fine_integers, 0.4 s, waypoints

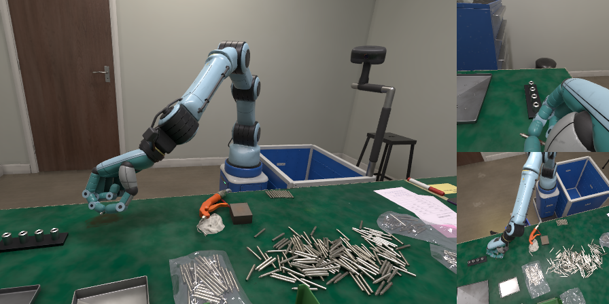R 814 648 827, 22 46 -86, 91 -41 1, 0, tips 21 45 128, 23 63 130, 8 52 80, -12 49 72, -25 47 65. Camera 704 1195 1156, -28 -91 -32, -96 27 6
81389,64812,82689,-23462,-15160,-6497,0,2084,4499,12776,2271,6291,12990,751,5246,8030,-1199,4896,7167,-2531,4742,6492

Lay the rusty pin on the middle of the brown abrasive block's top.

71906,62593,85083,-22253,-13133,-9541,0,2070,4718,12695,2339,6004,12844,748,5265,7990,-1199,4996,7068,-2531,4842,6393
